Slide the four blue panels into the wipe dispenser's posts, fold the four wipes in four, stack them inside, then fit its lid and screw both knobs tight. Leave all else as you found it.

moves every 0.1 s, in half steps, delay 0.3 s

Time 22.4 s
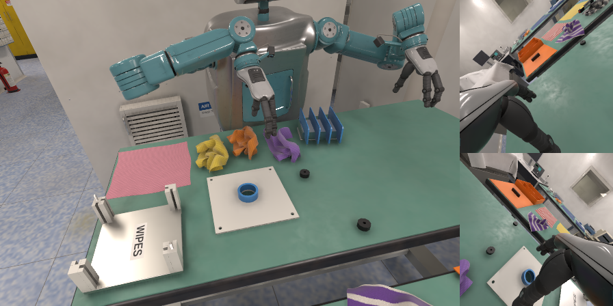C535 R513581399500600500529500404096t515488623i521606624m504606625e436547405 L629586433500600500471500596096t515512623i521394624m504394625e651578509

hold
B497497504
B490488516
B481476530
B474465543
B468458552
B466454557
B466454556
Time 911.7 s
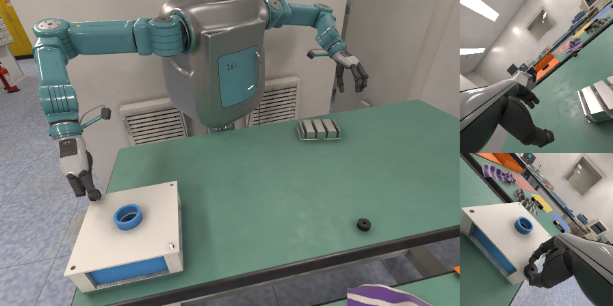C535 R409599361500600499529500404009t506530625i523563625m507545571e372529446 L599593472514594469463534586061t515491625i521415625m504415625e597548579

Rt504499500i497502500
Rt502496499i498505500
Ri499506500
Rt495498500i505504500
Rt487501500i512499500
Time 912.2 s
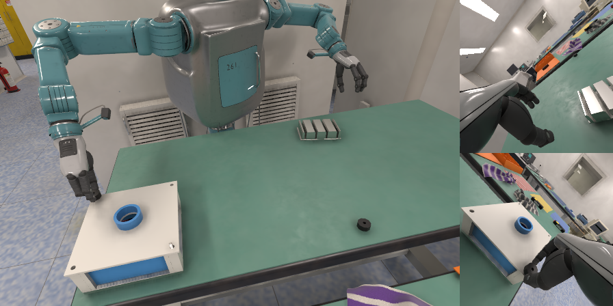C535 R409599361500600499529500404014t515526625i515566626m507545571e372529446 L599593472514594469463534586061t515491625i521415625m504415625e597548579

Rt482506500i516494500
Rt485508500i514492500
Rt494509500i506491500
Rt503510500i498490499
Rt508511500i494489498
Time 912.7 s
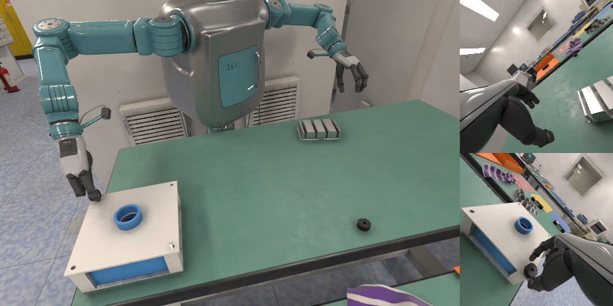C535 R409599361500600499529500404014t501526625i528567626m507545571e372529446 L599593472514594469463534586061t515491625i521415625m504415625e597548579

Rt509507500i494493498
Rt508505500
Rt509504499i496496498
Rt510504499i495497498
Rt511504499i494497498
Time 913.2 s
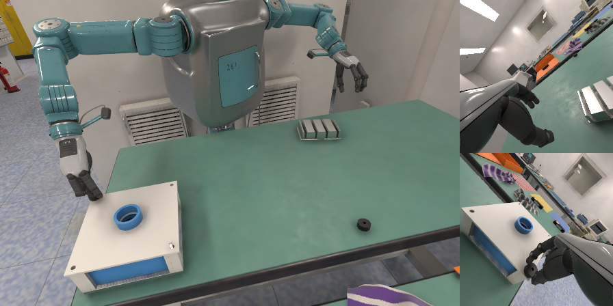C535 R409599361500600499529500404002t500534625i529558626m507545571e372529446 L599593472514594469463534586061t515491625i521415625m504415625e597548579

Rt512505499i493496498
Rt512506498i493495498
Rt511508498i493494498
Rt510509498
Rt506500500i497502500
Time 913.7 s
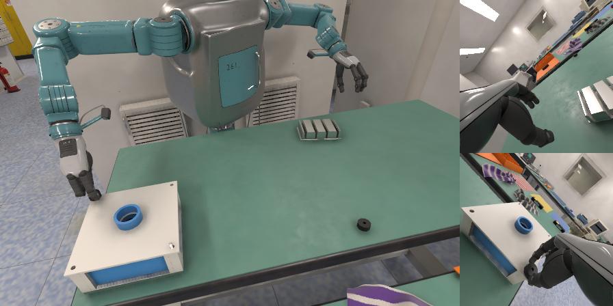C535 R409599361500600499529500404009t507529625i522563626m507545571e372529446 L599593472514594469463534586061t515491625i521415625m504415625e597548579

Rt504497499i498505500
Rt503495499i499506500
Rt498496500i502504500
Rt490499500i509501500
R500502500t484504500i515496500
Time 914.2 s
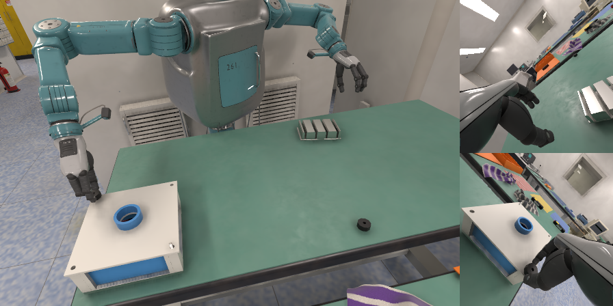C535 R409599361500600499529500404015t516526625i515568626m507545571e372529446 L599593472514594469463534586061t515491625i521415625m504415625e597548579

Rt483509500i515492500
Rt490509500i509492500
Rt499510500i501491499
Rt506511500i495490498
Rt508510500i494490498
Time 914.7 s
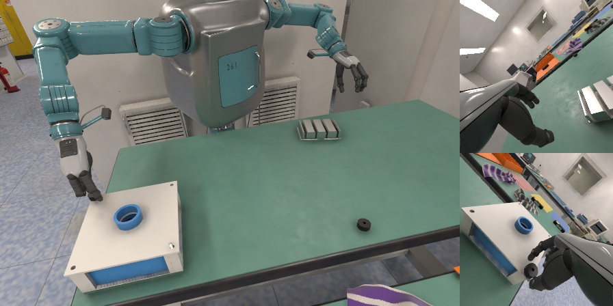C535 R409599361500600499529500404012t499528625i531565626m507545571e372529446 L599593472514594469463534586061t515491625i521415625m504415625e597548579

Rt509506500i496495499
Ri496496499
Rt510505499i495496498
Rt511505499i494497498
Rt512505498i493497497
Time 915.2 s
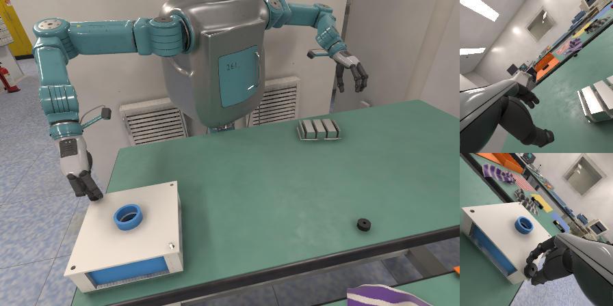C535 R409599361500600499529500404003t500533625i529559626m507545571e372529446 L599593472514594469463534586061t515491625i521415625m504415625e597548579

Rt512506498i492496498
Rt512508498i492495498
Rt511509498
hold
Rt506498500i498504500
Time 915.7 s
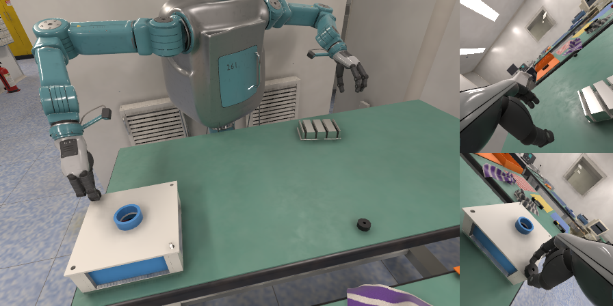C535 R409600361500600499529500404011t508528625i520564626m507545571e372529446 L599593472514594469463534586061t515491625i521415625m504415625e597548579

Rt504495499i498506500
Rt502495500i499506500
Rt494498500i506503500
Rt486502500i513498500
Rt483507500i517493500
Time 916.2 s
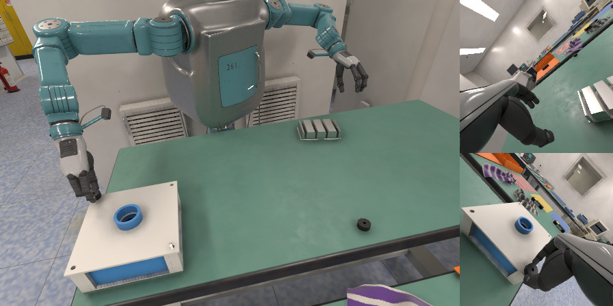C535 R409599361500600499529500404016t516525625i515568626m507545571e372529446 L599593472514594469463534586061t515491625i521415625m504415625e597548579

Rt487509499i512492500
Rt496510499i504492499
Rt504511500i497491499
Rt508510500i494490498
Rt509506501i495493499
